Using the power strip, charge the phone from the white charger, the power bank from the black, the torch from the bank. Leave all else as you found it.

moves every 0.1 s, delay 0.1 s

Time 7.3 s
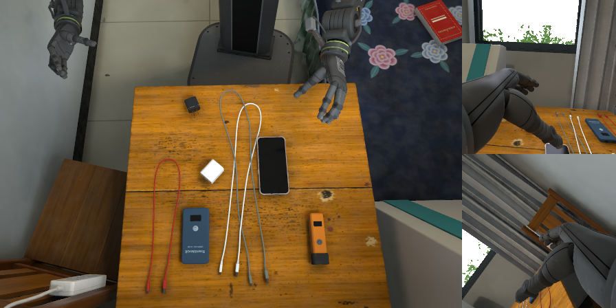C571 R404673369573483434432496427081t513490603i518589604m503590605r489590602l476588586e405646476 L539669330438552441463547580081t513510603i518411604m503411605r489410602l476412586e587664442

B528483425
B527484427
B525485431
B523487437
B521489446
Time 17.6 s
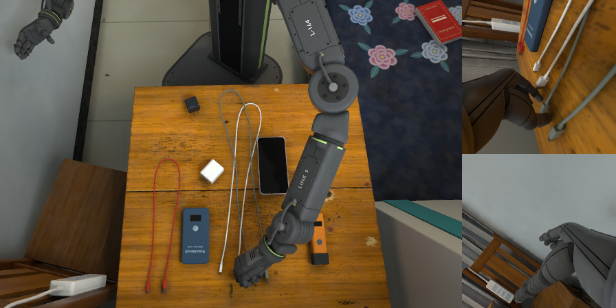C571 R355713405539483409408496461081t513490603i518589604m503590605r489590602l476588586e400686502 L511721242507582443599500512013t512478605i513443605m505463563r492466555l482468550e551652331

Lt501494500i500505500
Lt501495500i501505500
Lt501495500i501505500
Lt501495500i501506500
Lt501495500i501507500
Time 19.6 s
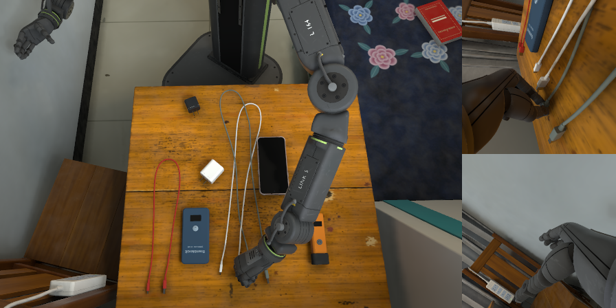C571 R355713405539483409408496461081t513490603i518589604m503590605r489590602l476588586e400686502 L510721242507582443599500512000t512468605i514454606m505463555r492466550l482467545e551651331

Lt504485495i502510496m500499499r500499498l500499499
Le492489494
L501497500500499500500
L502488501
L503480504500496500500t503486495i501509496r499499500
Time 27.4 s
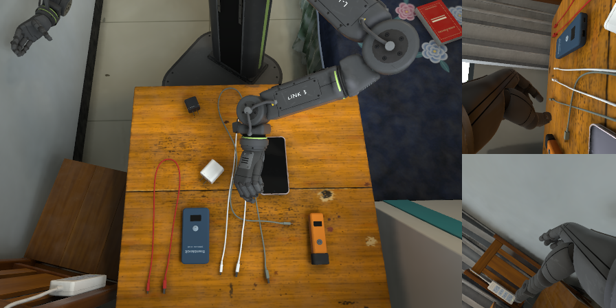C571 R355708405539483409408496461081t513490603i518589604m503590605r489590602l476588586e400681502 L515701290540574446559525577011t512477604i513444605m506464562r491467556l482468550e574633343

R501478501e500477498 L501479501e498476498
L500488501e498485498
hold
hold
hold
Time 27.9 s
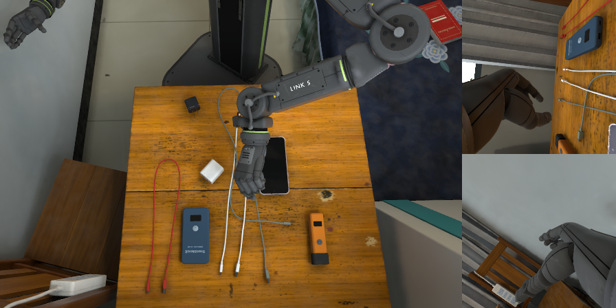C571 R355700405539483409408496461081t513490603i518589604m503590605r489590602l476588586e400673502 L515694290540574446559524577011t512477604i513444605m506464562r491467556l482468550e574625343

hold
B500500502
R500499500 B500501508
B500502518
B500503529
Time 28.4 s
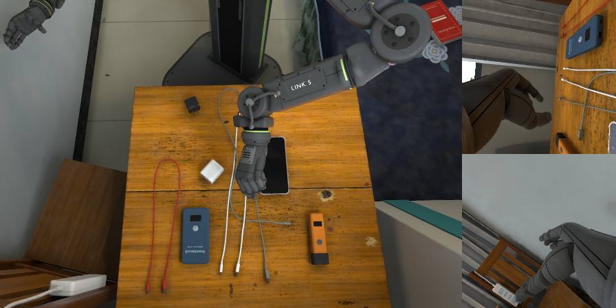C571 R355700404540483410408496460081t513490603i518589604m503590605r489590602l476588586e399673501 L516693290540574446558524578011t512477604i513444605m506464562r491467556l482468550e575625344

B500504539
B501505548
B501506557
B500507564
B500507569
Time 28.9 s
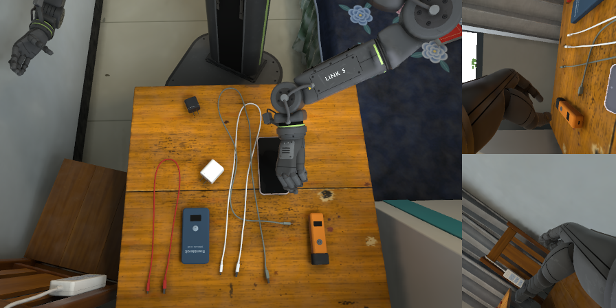C571 R365700381554483417416496446081t513490603i518589604m503590605r489590602l476588586e393673484 L542693294548574453545524586011t512477604i513444605m506464562r491467556l482468550e592625357

B500508574
B500508577
B500508579
B501508579
B501508578
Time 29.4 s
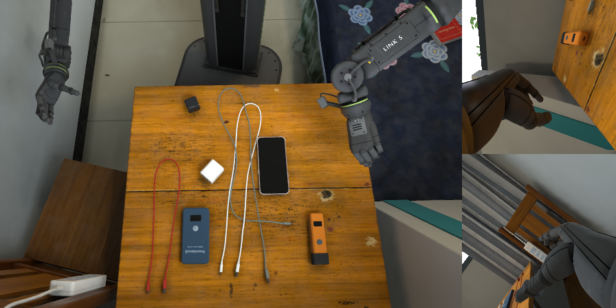C571 R392700346575483436434496425081t513490603i518589604m503590605r489590602l476588586e390673453 L586693312559574469519524595011t512477604i513444605m506464562r491467556l482468550e616625386

B500508574
B500507570
B500507564
B501506557
B501505549
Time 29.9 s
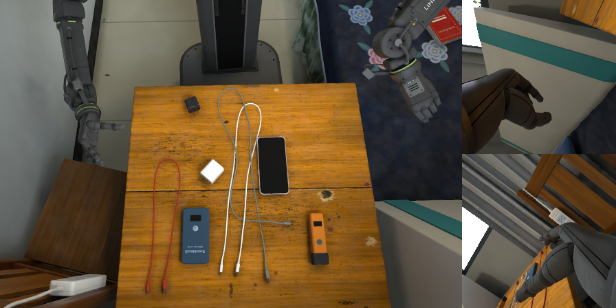C571 R423700322588483456455496411081t513490603i518589604m503590605r489590602l476588586e395673423 L620693338565574485495525597011t512477604i513444605m506464562r491467556l482468550e631625421

B500504540
B500503530
B500502520
B500501509
hold
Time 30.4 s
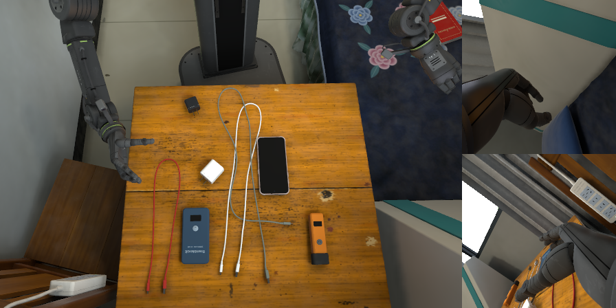C571 R445700312594483471470496405081t513490603i518589604m503590605r489590602l476588586e401673409 L637693358567574495480525595011t512477604i513444605m506464562r491467556l482468550e635625439

hold
hold
L500499501
hold
hold
hold
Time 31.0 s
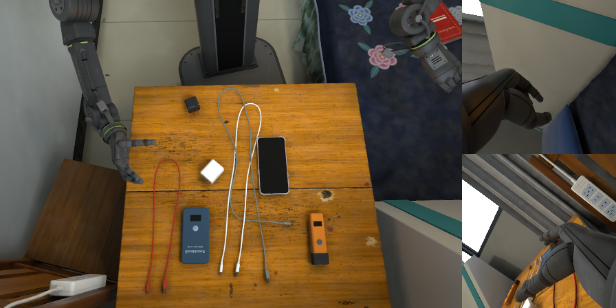C571 R446700311594483471470496405081t513490603i518589604m503590605r489590602l476588586e401673408 L637693359567574496479524595011t512477604i513444605m506464562r491467556l482468550e635625439

Rr500496501
Ri501500500m501500500r500476499l501487505
Ri502500500r501450481l504461502
Rm502500500r502451459l506447481
Rr502472457l505461461
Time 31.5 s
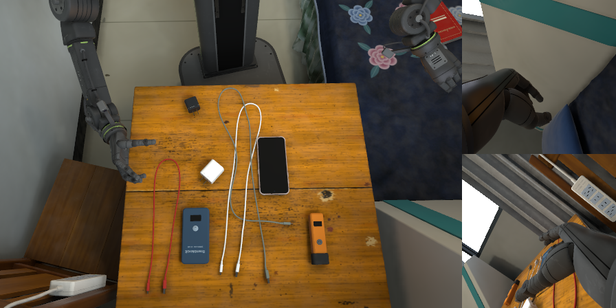C571 R446700311594483471470496405081t513490603i519589604m504590605r489561600l478571591e401673408 L637693359567574496479524595011t512477604i513444605m506464562r491467556l482468550e635625439

Rl502485466
hold
Rr500501497l500501494
Rr500500499l500501497 Li500499500
Rl501500498 Lt500506501i500493501m499500507r500500502l501500501
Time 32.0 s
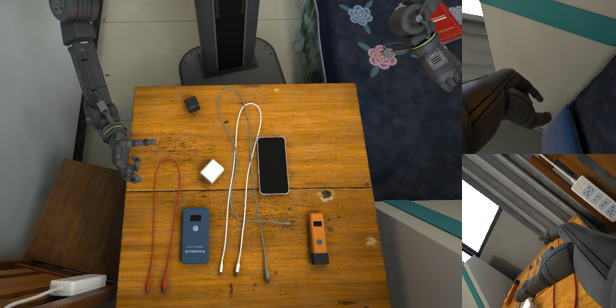C571 R446700311594483471470496405081t513489603i520589604m505590605r491533556l482533552e401673408 L637693359567574496479524595011t512477604i513444605m506464562r491467556l482468550e635625439

Lt500517502i500482502m499493524r500501515l501502508
Lt500527500i502475500m498471538r498484539l500495529
Lt500526498i502478498m499452534r497457543l496470539
Lt500517497i502485497m499454517r498445528l492447527
Li502492498m500477503r500465509
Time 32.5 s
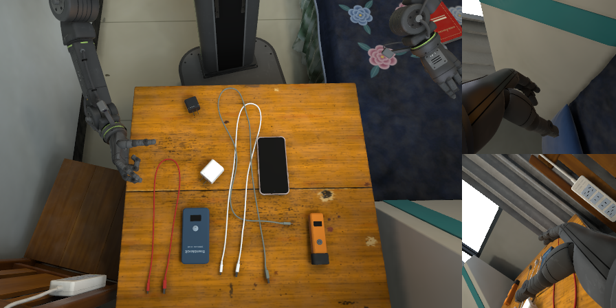C571 R446700311594483471470496405081t513489603i520589604m505590605r491533556l482533550e401673408 L637693359567574496479524595062t512502605i514418606m504438602r490452595l482462580e635625439

Li503497499m500489499r501483499l499475496
Lm500496500r500492498l501489495
R503499498500500502500t500504501i500493501m500496500
R512499492501499507500t500510501i500487501m500490500
R524499484502498513500t500511501i500486501m500488500 Lr500499500
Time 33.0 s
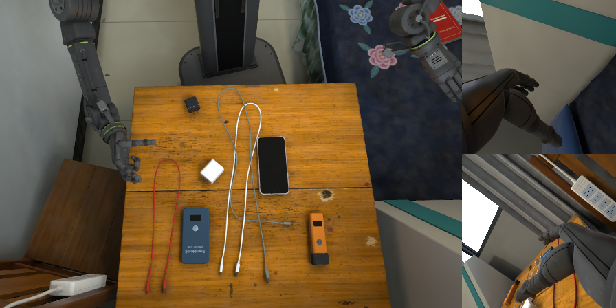C571 R447700311594483471470496405081t513490604i520587605m505589605r491533556l482533550e401673408 L637693359567574496479524595081t512510603i518411604m504411605r489411602l477413587e635625439

R536499475503498520500t500513500i500489500m500488500
R546498468504497525500t500512500i500489500m500488500
R554497463505497529500t500512500i500489500m500488500
R559497461505496532500t500513500i500489500m500488500
R561497459505496533500t500511500i500492500m500488500
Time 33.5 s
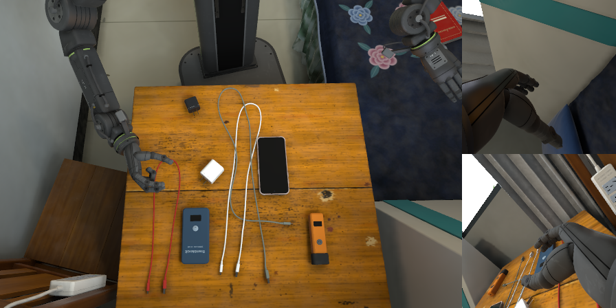C571 R461701301596509475475493403046t513509605i520566606m505569605r491533556l482533550e401672398 L637693359567574496479524595081t512510603i518411604m504410605r489410602l477413586e635625439

R561497459505496534500t500509500i500494500m500495500
R560499461505497535500t500503500i500496500m500495500
R559501465505497536500t500503500m500497500
R557504471505497537500t501508498i500494499m500494499r500501499l500500499
R556506477506496537500t500501500i500499500m500499500l500501500
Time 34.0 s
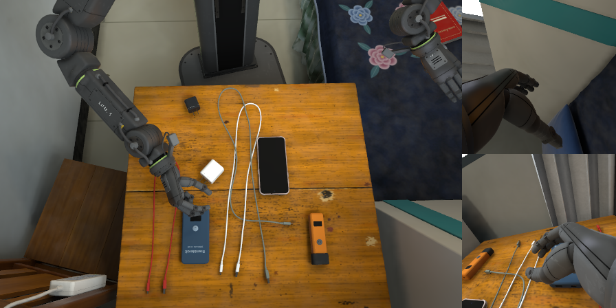C571 R487702285584552482484492402024t513521605i520557606m505558605r491533556l482533550e407661370 L637693359567574496479524595081t512510603i518411604m504410605r489410602l477413586e635625439

R556509484506496537500t500499500i500501500l500501500
R556511488506496537500t499498501m500501500l500500501
R557513491506496537500e578479457
R557513492505495536500e586482465
R554512492505495533500e589485475
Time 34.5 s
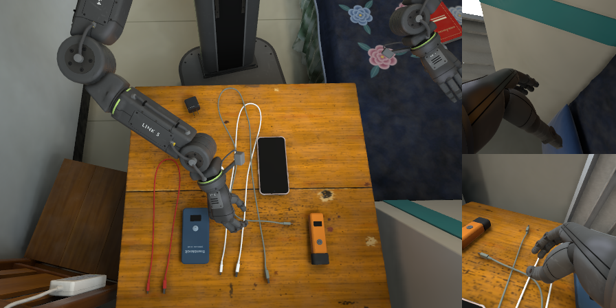C571 R506707278553584491492494401021t513522605i520556605m505556605r491534555l482533550e430649347 L637693359567574496479524595081t512510603i518411604m504410605r489410602l477413586e635625439

R548510493504496529500l500500499
R539508495503497524500
R528505498502498517500
R516503500501499510500
hold
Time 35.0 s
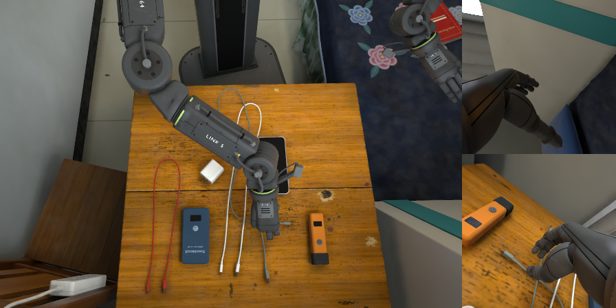C571 R526713275513599499500499400021t512523605i520556605m505556605r491534555l482533550e461645340 L638694359567574496479524595081t512510603i518411604m504410605r489410602l477413586e635625440

hold
hold
hold
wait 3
R498498501
hold
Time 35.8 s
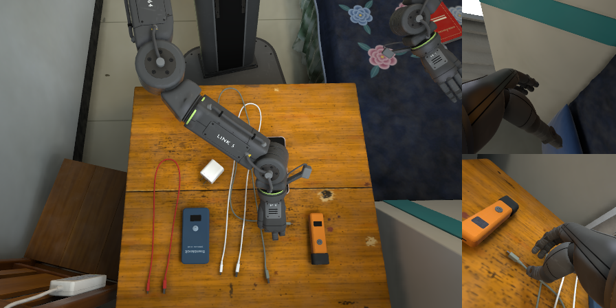C571 R528714275509600500500500400021t512523605i520556605m505556605r491534555l482533550e465645341 L637693359567574496479524595081t512510603i518411604m504410605r489410602l477413586e635625440

hold
R499499501
hold
hold
R508506501500503500500
R516513501500505500500
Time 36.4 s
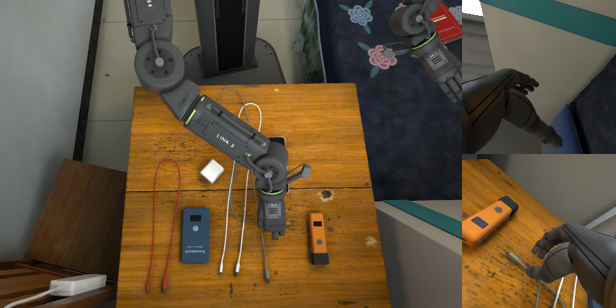C571 R528713275509600500500500400021t512523605i520556605m505556605r491534555l482533550e465645341 L637693359567574496479524595081t512510603i518411604m504410605r489410602l477413586e635625440

R519519502500505500500
R516521502500504500500
R509515502500503500500
hold
hold
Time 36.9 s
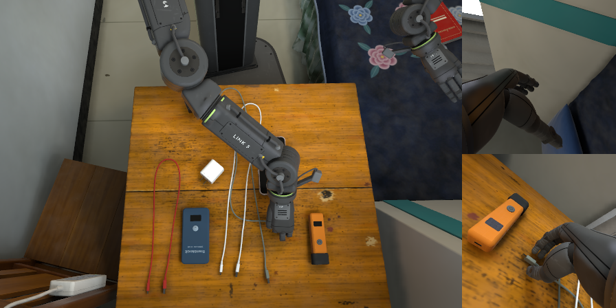C571 R534720275509600500494500400021t512523605i520556605m505556605r491534555l482533550e476649345 L638694359567574496479524595081t512510603i518411604m504410605r489410602l477413586e635625440

hold
Rt501500500
Rm500501501
Rt501506500i500494500m500496501
hold
Rt500506500i500494500
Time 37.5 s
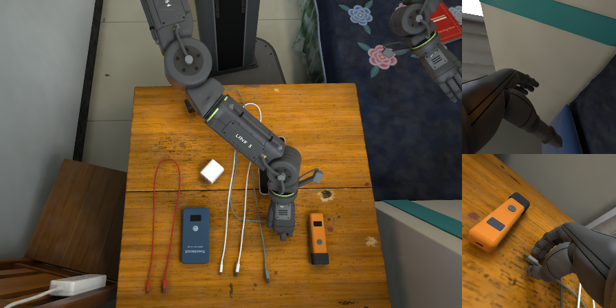C571 R534720275508600500493500400019t512524605i520555606m505556605r491534555l482533550e477650345 L637693359567574496479525595081t512510603i518411604m504410605r489410602l477413586e635625439

Rt500506500i500494500m500495501
R499502502t500505500i500494500m500495500
Rt500506500i500494500m500495500
Rt500501499i500498499m500495500
Rm500495500
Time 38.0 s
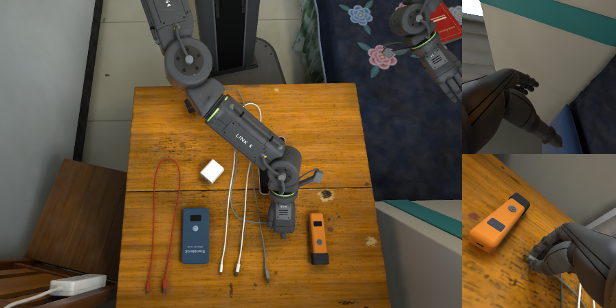C571 R534720275508600499494500400003t512532605i520547607m505548605r491534555l482533550e478650345 L637693359567574495479525595081t512510603i518411604m504410605r489410602l477413586e635625439

Rt500507498i499494498m500499499
Rt501516495i498492497m500498498r500500498l501500499
Rt502522492i498489497m499495497l501500498
Ri497489496m499493497r500500498
Rt503520492r500500498l501500498
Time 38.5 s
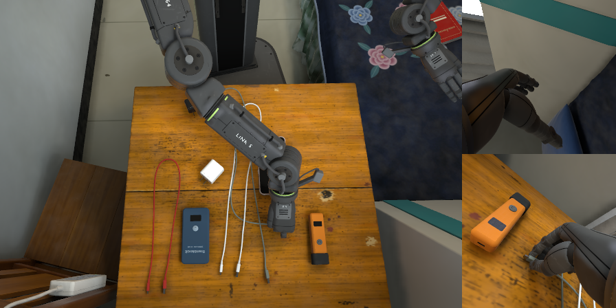C571 R534720275509600500494500400001t512533605i521545606m505548605r491534553l482533548e478650345 L637693360567574495479525595081t512510603i518411604m504410605r489410602l477413586e635625439

Rr500500498l501500498
Rr500500498
Rr500500498l500500498
hold
Rr500500498l500500498
R498500501
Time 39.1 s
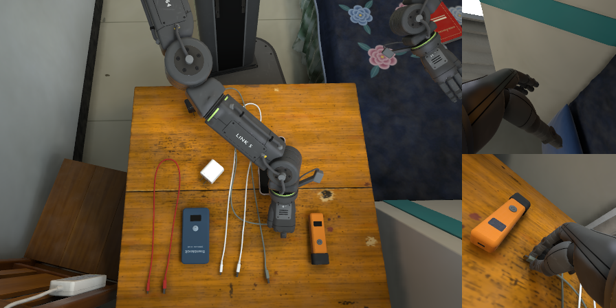C571 R534720275509600500494500400001t512533605i520545606m505548605r492534550l482533545e478650345 L637693359567574495479525595081t512510603i518411604m504410605r489410602l477413586e635625439

R498491501
R498481503501500500500r500501498l500501499
R498470513505502496500e474484487
R497465527509503492500e463482484
R496466543515505488500
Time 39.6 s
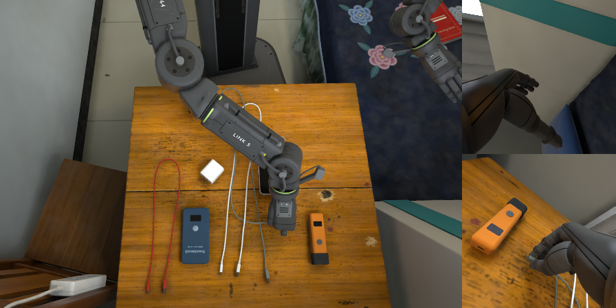C571 R534715277511599502493503400001t511533605i520545606m505548605r492535548l482534543e474647343 L637693359567574496479524595081t512510603i518411604m504410605r489410602l477413586e635625440

R495469554519506486500
R494472561522507484500
R494474564523508483500
R494478566523510483500e457504503
R494482567524511483500t505519492m500492496r500501499l500501499e461506505
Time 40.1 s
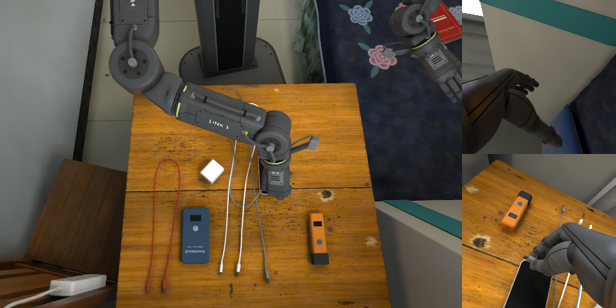C571 R533703299532592524487530405001t511533605i520545606m505548605r492535547l482534543e454644340 L637693359567574496479525595081t512510603i518411604m504410605r489410602l477413586e635625440

R494486569524512484500
R494490570525513484500
R495493571525514485500
R495495571525515485500
R495498571524516486500e471521518
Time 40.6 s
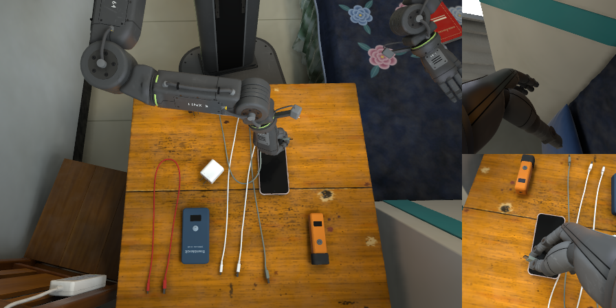C571 R533698327556571542481561423001t512533605i520545606m506548605r492535547l482535542e439649343 L637693359567574496479524595081t512510603i518411604m504410605r489410602l477413586e635625440

R495502571524517487500e474522520
R495506571524517488500e475525523
R495510572524518489500e477528527
R495513572523518490500e479531530
R495515572523518490500e481532534
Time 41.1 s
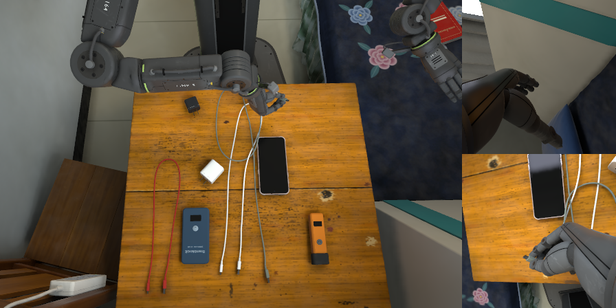C571 R532699355577545544478585451001t512533605i520545606m506548605r492535547l482535542e429658352 L637693359567574496479524595081t512510603i518411604m504410605r489410602l477413586e635625440

R496518571522518491500
R496520570522518492500e484539548
R496523568521517493500e485545563
R497525567520517494500e486546577
R497525562518516495500e488541584
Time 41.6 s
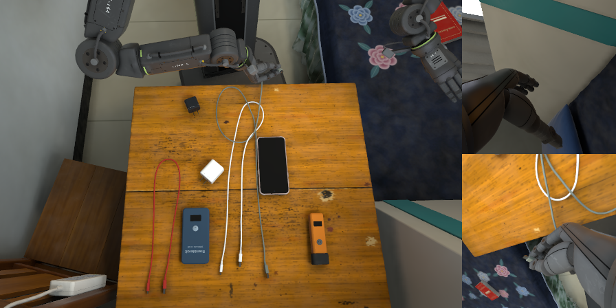C571 R532707382591523533481597484001t512533605i520545606m506548605r492535547l482535542e422673369 L637693359567574496479524595081t512510603i518411604m504410605r489410602l477413586e635625439

R497524556516515496500e489531583
R497520546513512496500t503520492r499501500e492521573
R497515536510510497500e494512560
R498509523e496506539
R498505512503503499500e499503521
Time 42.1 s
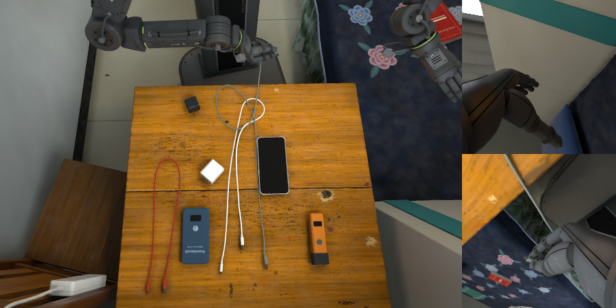C571 R531715401597513520486599506001t511533605i520545606m506548605r491536547l482535542e418686399 L637693359567574496479524595081t512510603i518411604m504410605r489410602l477413586e635625439

R499502505e500501508
hold
hold
L489501497502505501500
L478503492504510503500
L464505486507516505500
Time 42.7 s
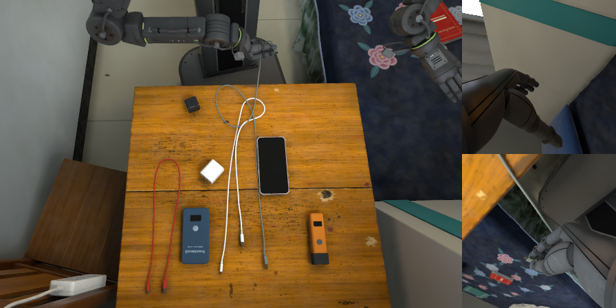C571 R531716403598512519486599508001t511533605i520545606m506548605r491536547l482535542e418686404 L637694359567574495480524595081t512510603i518411604m504410605r489410602l477413586e635625439

L454507482509521507500
L446508479511525508500
L441509477512528509500
L438509475512529509500e498496467
L437509474513530510500
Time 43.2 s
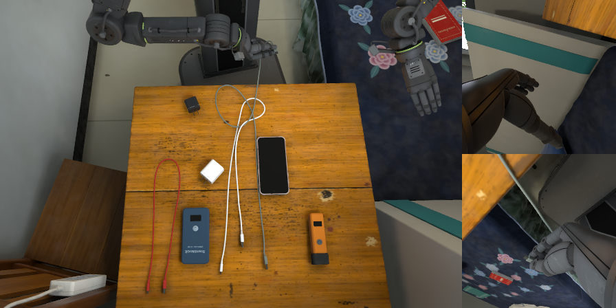C571 R531716403598512519486599508001t511533605i520545606m506548605r491536547l482535542e418686404 L619697352557581488506511599081t512510603i518411604m504410605r489410602l477413586e635625433

L436509474513530510500
L436509474513530510500
L436509474512530510500
L436509474512530510500
L436509473513530510500e479492444
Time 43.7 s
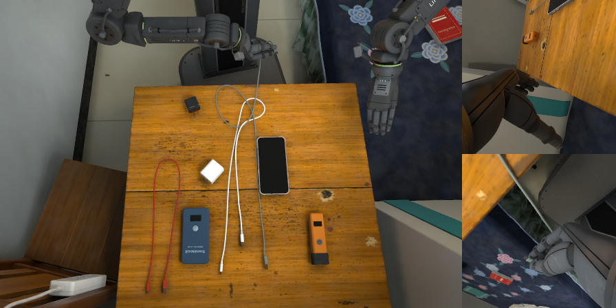C571 R531716403598512519486599508001t511533605i520545606m506548605r491536547l482535542e418686404 L593702341540590483545496589081t512510603i518411604m503410605r489410602l477413586e632624416

L436510473513530510500e474495443
L437510472513530510500e468495441
L437510472513530510500e463498442
L437510471512530510500e459506445
L436509470512529510500e458521453
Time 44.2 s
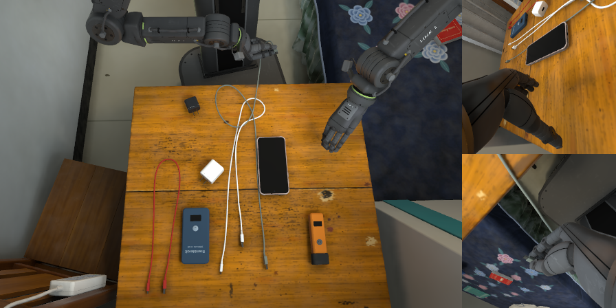C571 R531716403598512518486599508001t511533605i520545606m506548605r491536547l482535542e418686404 L568707331522597489579489561081t512510603i518411604m503410605r489410602l477413586e621621393

L435509470512529510500e454536458
L435509472512529511500e449544462
L438509475511528511500e444545466
L444508478510526511500e440540470
L454506483508521509500
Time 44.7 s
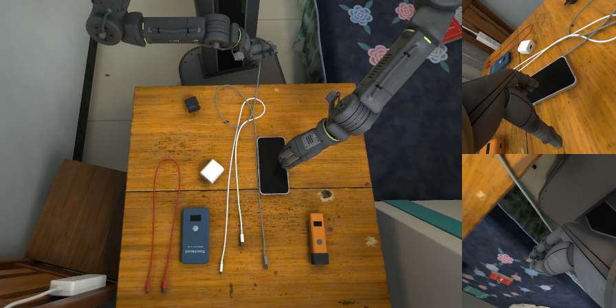C571 R531716403598512518486599508001t511533605i520545606m506548605r491536547l482535542e418686404 L542711319508600501597492524081t512510603i518411604m503410605r489410602l477413586e602634375

L465504488506516507500
L478502493504510504500
hold
hold
hold
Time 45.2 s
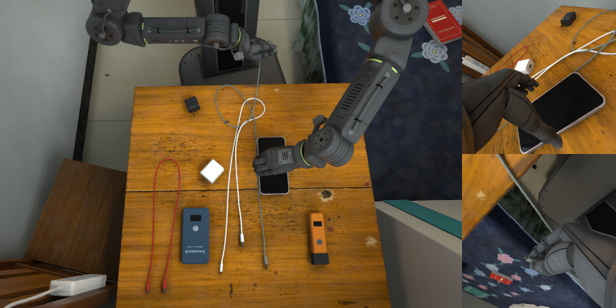C571 R531716403598512519487599508001t511533605i520545606m506548605r491536547l482535542e418686404 L528713314500600509600500502081t512510603i518411604m503410605r489410602l477413586e585643368

hold
hold
L499506507
L499513513499499500500
L499520514
L499521510
